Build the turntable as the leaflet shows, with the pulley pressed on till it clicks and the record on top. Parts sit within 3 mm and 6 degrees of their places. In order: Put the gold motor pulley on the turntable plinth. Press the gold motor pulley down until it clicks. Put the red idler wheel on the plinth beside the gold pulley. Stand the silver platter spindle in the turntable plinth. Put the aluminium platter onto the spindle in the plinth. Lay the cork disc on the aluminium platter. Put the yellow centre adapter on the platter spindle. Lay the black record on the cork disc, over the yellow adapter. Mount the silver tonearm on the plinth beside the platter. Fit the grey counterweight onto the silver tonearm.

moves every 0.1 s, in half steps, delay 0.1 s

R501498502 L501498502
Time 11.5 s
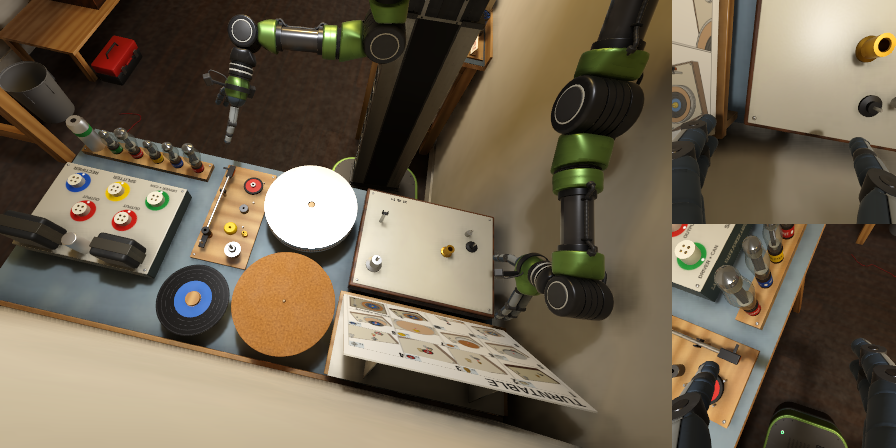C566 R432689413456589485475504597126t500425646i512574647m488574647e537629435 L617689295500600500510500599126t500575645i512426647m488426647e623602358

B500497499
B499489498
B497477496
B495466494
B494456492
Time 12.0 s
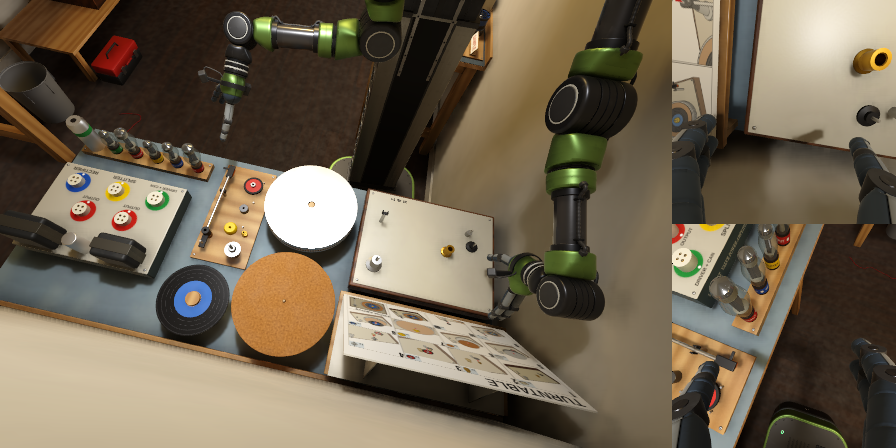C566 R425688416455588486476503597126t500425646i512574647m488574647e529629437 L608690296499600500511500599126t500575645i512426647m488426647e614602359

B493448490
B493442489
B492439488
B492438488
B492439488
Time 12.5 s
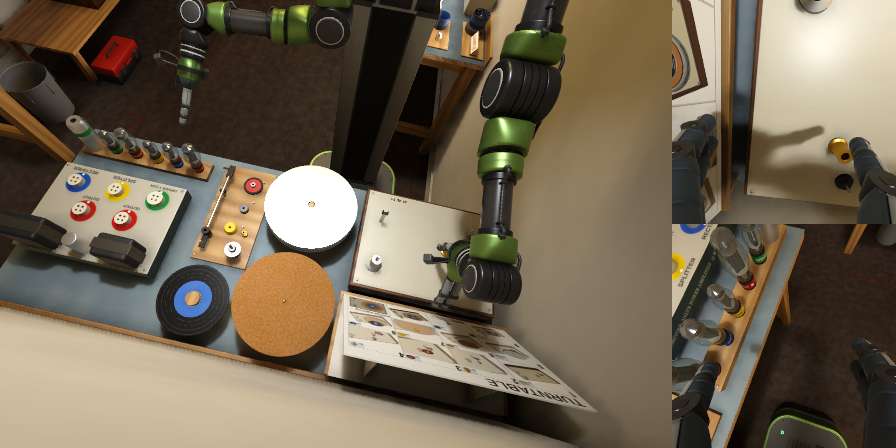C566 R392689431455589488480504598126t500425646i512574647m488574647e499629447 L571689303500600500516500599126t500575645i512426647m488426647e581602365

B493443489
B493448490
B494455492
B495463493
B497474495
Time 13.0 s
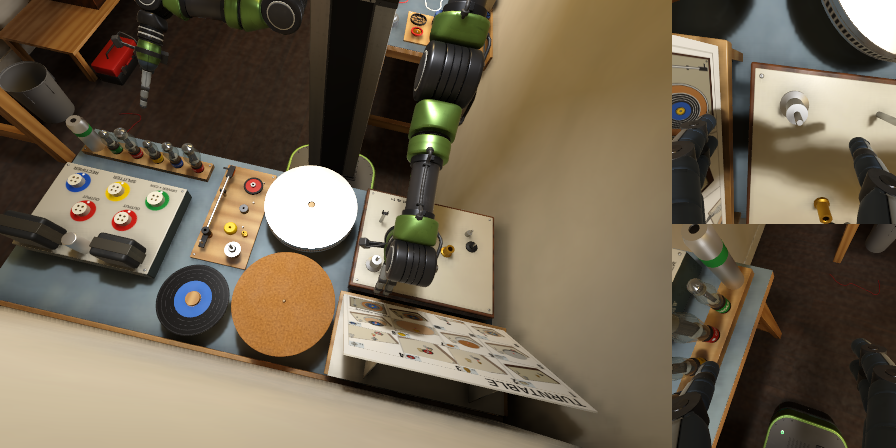C566 R366689443455589489483504599126t500425646i512574647m488574647e473629455 L540689310500600500519500598126t500575645i512426647m488426647e553602371

B498485497
hold
hold
hold
R501500502
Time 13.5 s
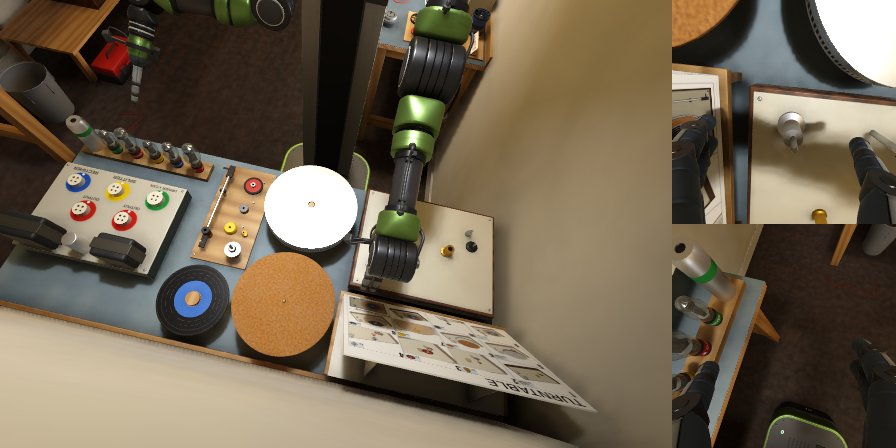C566 R363689445455589489484503599126t500425646i512574647m488574647e470628457 L537689310500600500519500598126t500575645i512426647m488426647e549602372

hold
hold
hold
hold
hold
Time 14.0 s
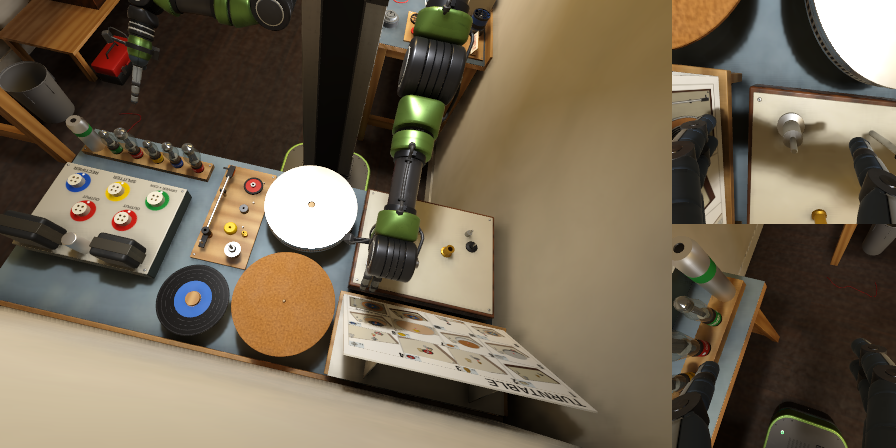C566 R362689445455589489484504599126t500425646i512574647m488574647e470629457 L536689310500600500519500598126t500575645i512426647m488426647e548602372

hold
R504480498499496503500t500507500i500493500m500493500 L495500504492494493500t500492500i500508500m500508500
R504458494497492504500t500512500i500488500m500488500 L486500504482488486500t500488500i500512500m500512500
R504428485496486506500t500511500i500489500m500489500 L471498505469476477500t500489500i500511500m500511500
R508408474496482506500t500511499i500490499m500490499 L460490499459466468500t500489500i500511500m500511500
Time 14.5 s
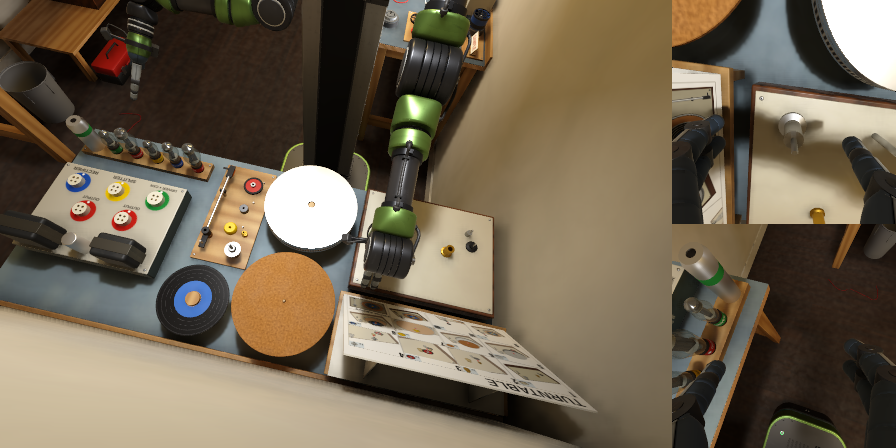C566 R363684444454588487480504598110t500436646i512563647m488563647e470628457 L534690310506600493514506599110t500564646i512437647m488437647e547606377

R514394454495478509500t500508500i500494500m500494500 L448474498449456466500t500489500i500511500m500511500
R520388433493474510500t500510501i500493501m500493501 L439456498441450468500t500489500i500511500m500511500
R524392414492472511500t500502500i500497500m500497500 L431436499437444474500t500489500i500511500m500511500
R526398404492472511500t500508500i500494500m500494500 L422420503436440481500t500489500i500511500m500511500
R528408394493472512500t500524499i500482500m500482500 L413408508438436489500t500489500i500511500m500511500
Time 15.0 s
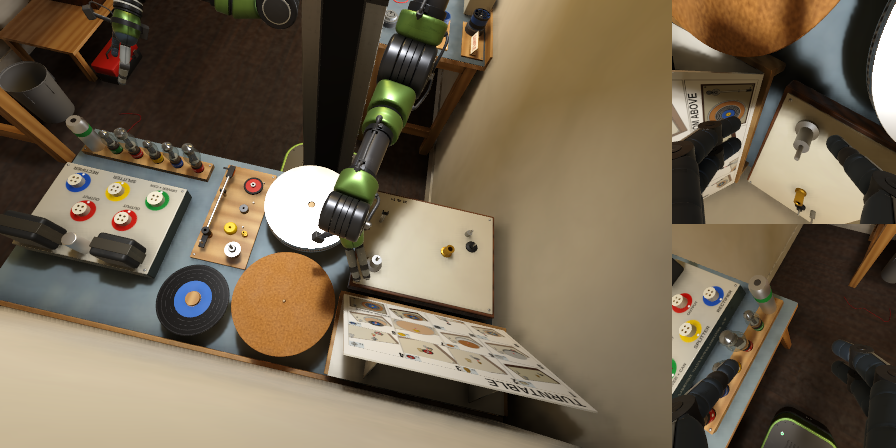C566 R366663430451584476464506593091t500446646i512554647m488554647e473628459 L523680309534587463486543589078t500548646i512453647m488453647e541615392

R530414389493472512500t500503500i500498500m500498500 L407402515439434498500t500489500i500511500m500511500
R532420384493472512500t500493499i500503499m500503499 L402400522442432507500t500489500i500512500m500512500
R531424382492472511500i500508499m500508499 L399402530446432516500t500488500i500512500m500512500
R532426379492472511500 L393404535451434523500t500488500i500512500m500512500
R531430377492472511500 L389410541455438527500t500487500i500513500m500513500
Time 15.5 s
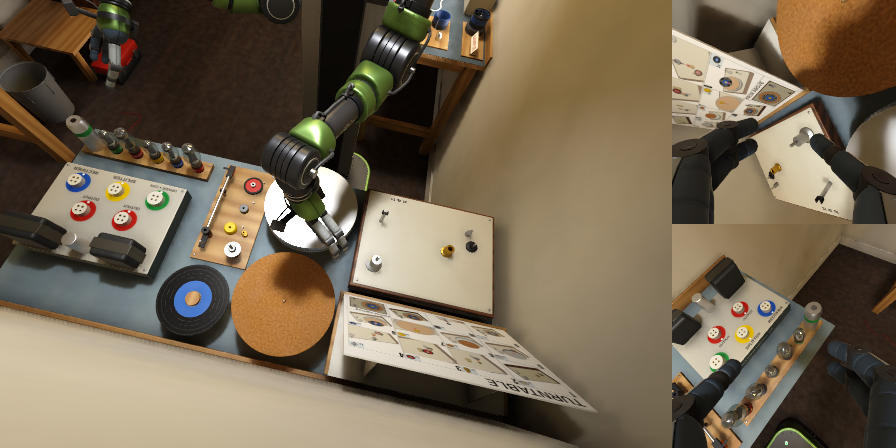C566 R372647407450579463447506584088t500447645i512552647m488552647e470628464 L503661312551572452450570551044t500531646i512470647m488470647e534617400

R533434376493470512500 L386418544462440533500t500495499i500504499m500504499
R534436374493470512500 L382426549467442538500t500483494i500513496m500513496
R534436374493472512500 L381434551471444542500t500496499i500503499m500503499
R534436374492472511500 L378442555476448544500t500485495i500512497m500512497
R534438374492472511500 L374454557480452547500t500504503i500499502m500499502
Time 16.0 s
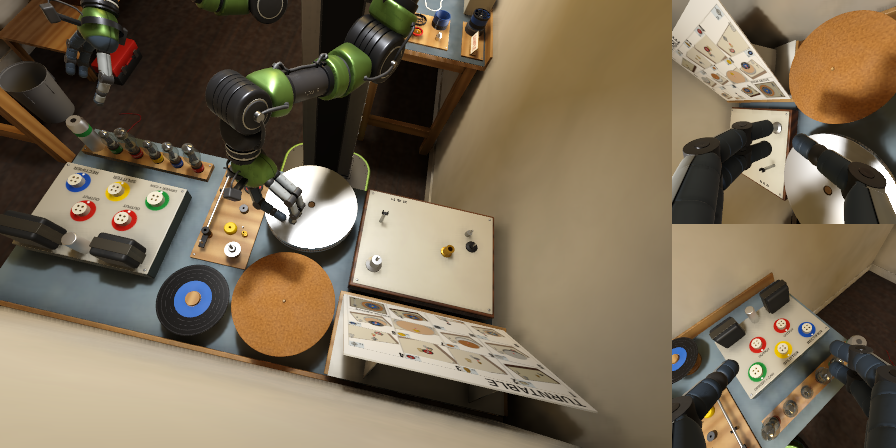C566 R378634381453573451431504572089t500446645i512553646m488553646e459630463 L479646321552574456421561509018t500516643i512482645m488482645e525615402

R534440374492472511500 L373466559484454547500t500494498i500505499m500505499
R535442371492472511500 L373488559489458547500t500507503i500496502m500496502
R535444371492472511500 L379510557493462547500
R533450381493474510500 L402540550494472540500
R530458393493476510500 L430562539497480530500t500503501
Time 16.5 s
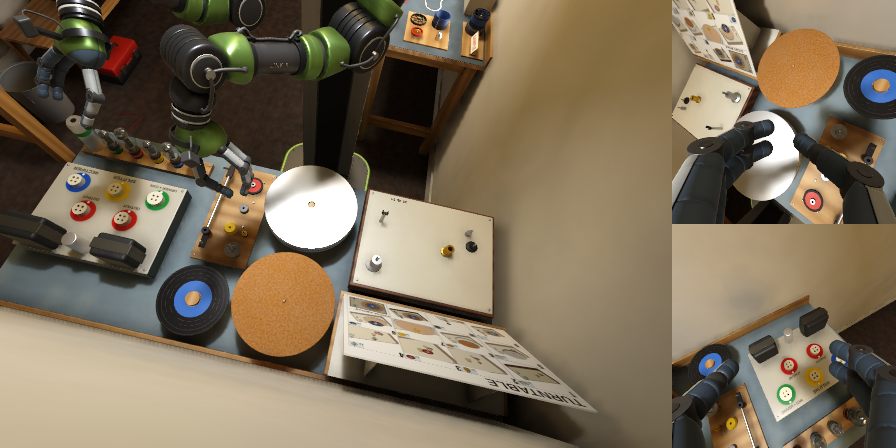C566 R384623355458567439419502558089t500446645i512553646m488553646e446629452 L454645332538585463408533480021t500520645i512481646m488481646e517612406

R525470417494482507500 L463566529498488519500
R520482440496486506500 L484556518501494511500
R513490465 L496536511
hold
hold
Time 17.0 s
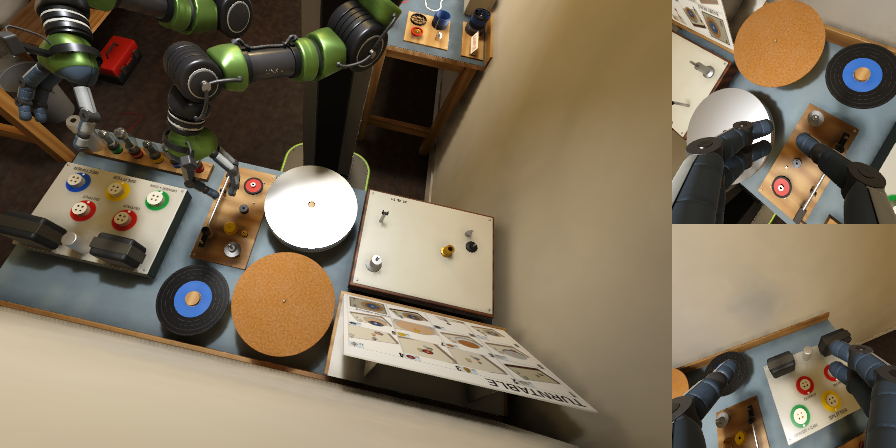C566 R387619342461564434414500550089t500446645i512553646m488553646e441628445 L449655336533588465406525475023t500521645i512481646m488481646e518614408

hold
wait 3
R506496504 L505496502
hold
hold
hold
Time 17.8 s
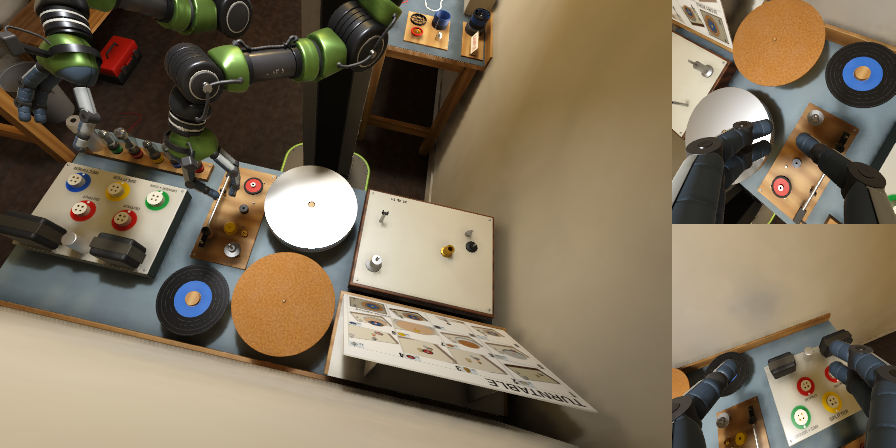C566 R387619342461564434414500550089t500446645i512553646m488553646e441628445 L449655336533588465406525475023t500521645i512481646m488481646e518614408

L504498503
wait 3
R504504503 L504504503
R504512503e499516498 L504514503e499514498
R504526503e499530498 L503526501e499528498
R504540503e496544497 L503540501e499544498
R503552501e499552498 L503552501e499550498
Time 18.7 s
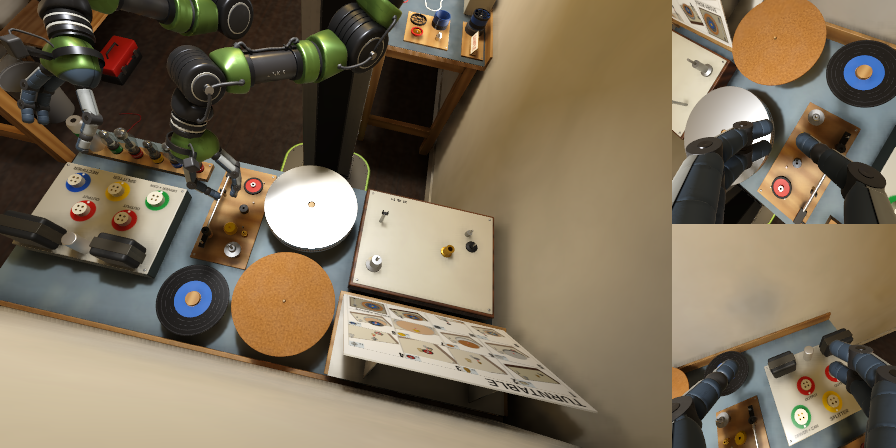C566 R388622343461564434414500550089t500446645i512553646m488553646e441632445 L449658336533588465406525475023t500521645i512481646m488481646e518618408

R503564501e502556504 L503564501e500554500
R503564501e502556504 L501564502e500556500
R504560503e501556502 L501560502e499556498
R504554503e499556498 L502554504e499556498
R502554504e499556498 L504554503e499556498
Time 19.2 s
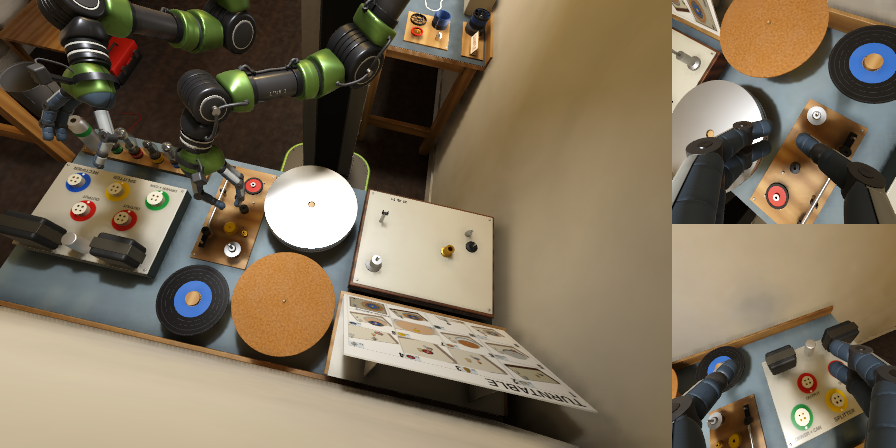C566 R388634343461564434414500550089t500446645i512553646m488553646e442643446 L449670336533588465406525475023t500521645i512481646m488481646e518629408

R501554502e499556498 L503554501e499556498
R501556502e499556498 L503556501e499556498
R503554501e498556496 L503554501e499556498
R503554501e499556498 L503554501e499556498
R504554503e499556498 L503554501e499556498
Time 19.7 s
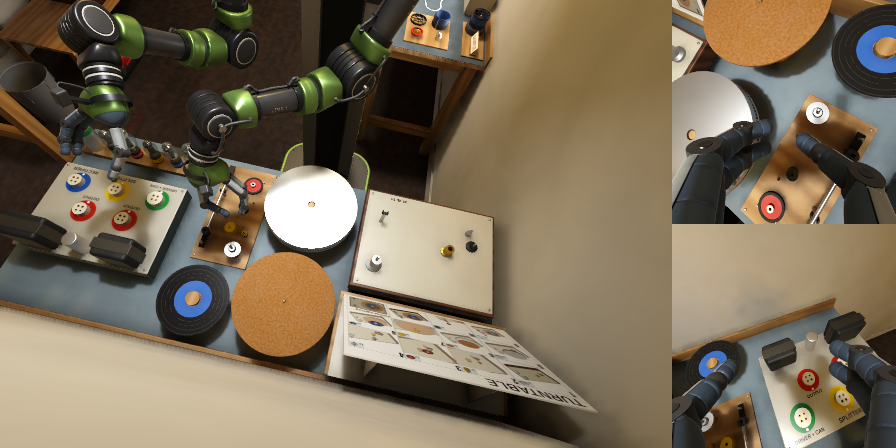C566 R387646343461564434414500550089t500446645i512553646m488553646e442654446 L449682336533588465406525475023t500521645i512481646m488481646e518640408

R504554503e499556498 L503556501e499556498
R504554503e499556498 L503554501e499556498
R503554501e499556498 L502556504e499556498
R503554501e499556498 L502554504e500556500
R503554501e498556496 L502554504e499556498
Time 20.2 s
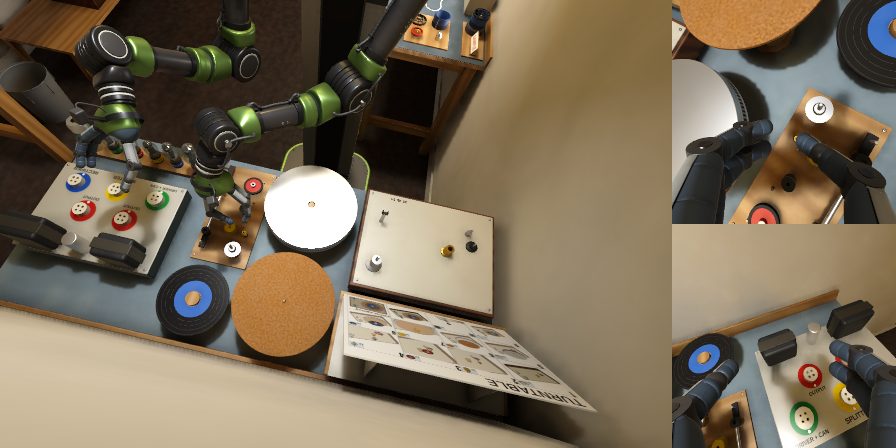C566 R388657343461564434414500550089t500446645i512553646m488553646e442666446 L449693336533588465406525475023t500521645i512481646m488481646e518652409

R503554501e499556498 L503554501e499556498
R503552501e496556497 L503552501e499556498
R503546501e496556495 L503546501e499554498
R504536503e495550494 L503536501e496550497
R504522503e495534494 L503522501e497534499
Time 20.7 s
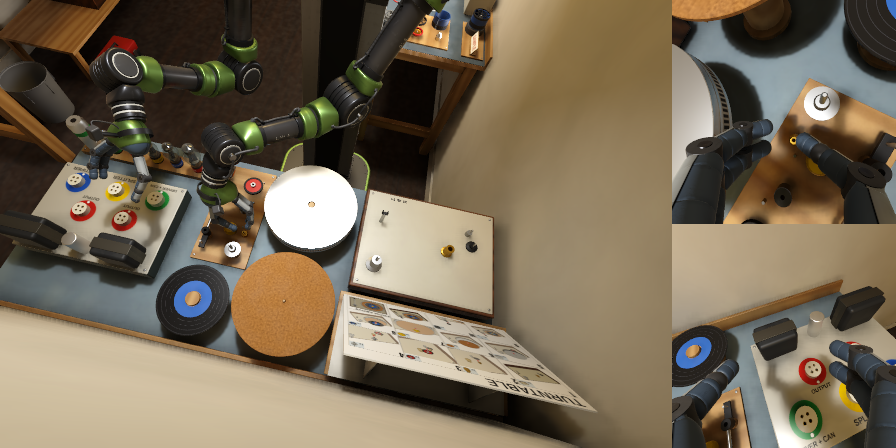C566 R388668343461564434414500550089t500446645i512553646m488553646e441677445 L449704336533588465406525475023t500521645i512481646m488481646e518663408

hold
R501502502
hold
hold
L498516501
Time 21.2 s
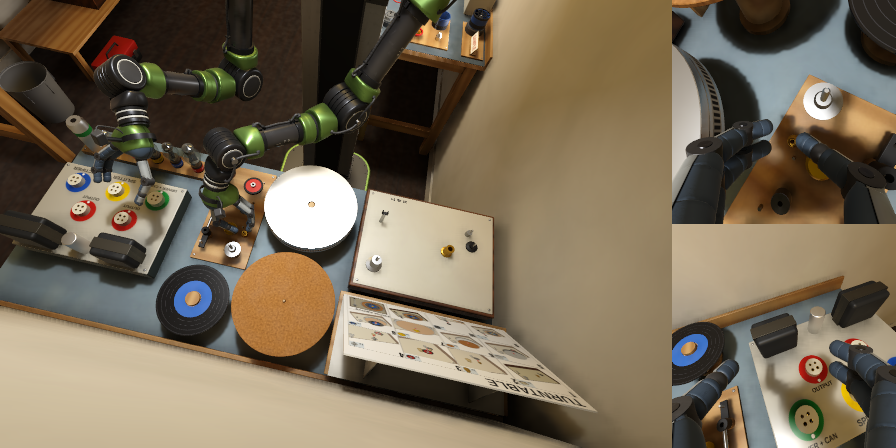C566 R388670343461564434414500550089t500446645i512553646m488553646e441679445 L449706336533588465406525475023t500521645i512481646m488481646e518665408

L496532500
L496546500
L496550502
L498546501
L501540502
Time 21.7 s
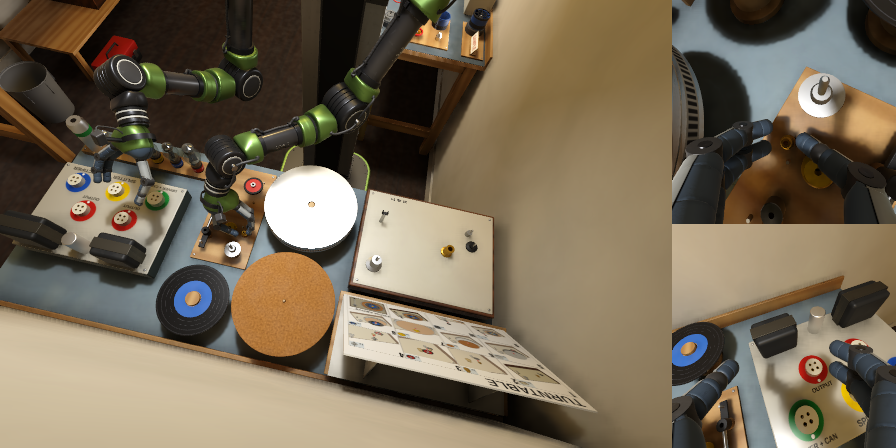C566 R387670343461564434414500550089t500446645i512553646m488553646e441679445 L448714336533588465406525475023t500521645i512481646m488481646e518665408

L503526501
hold
hold
Lt500496500i500504500m500504500
Lt500495500i500505500m500505500
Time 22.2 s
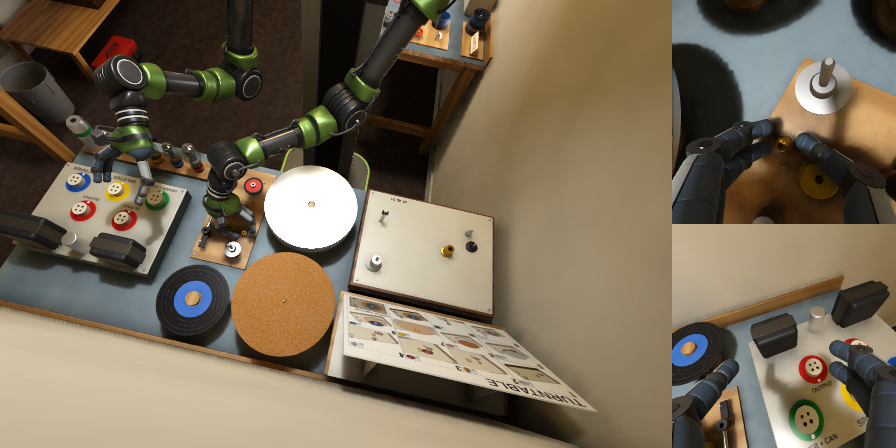C566 R388670343461564434414500550089t500446645i512553646m488553646e441679445 L448717336533588465406525475022t500520645i512481647m488481647e518665408

Lt500495500
Lt500495500i500505500m500505500
Lt500495500i500505500m500505500
Lt500495500i500505500m500505500
Lt500500499i500505500m500499500
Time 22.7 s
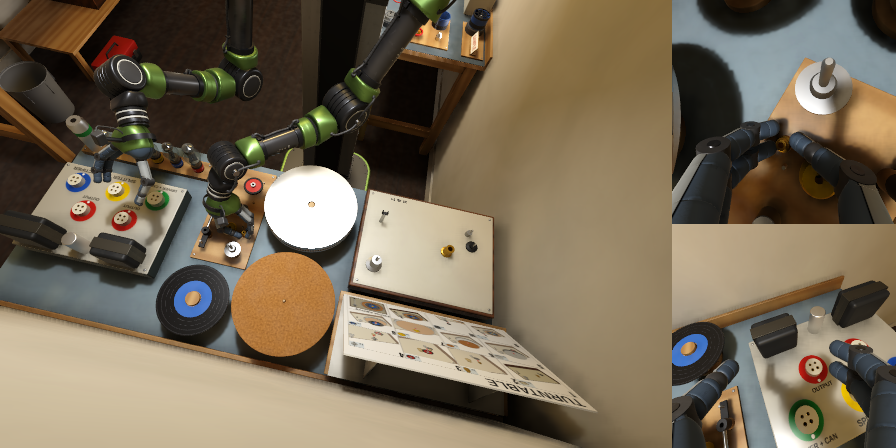C566 R388670343461564434414500550089t500446645i512553646m488553646e441679445 L448717336533588465406525475009t500514646i512489647m488486647e518665408

Lt500501499i500505500
Li500505500m500500499
Lt500499500i500501500m500502499
Lt500495499i500502499m500505499
Lt500491497i500503498m500508498
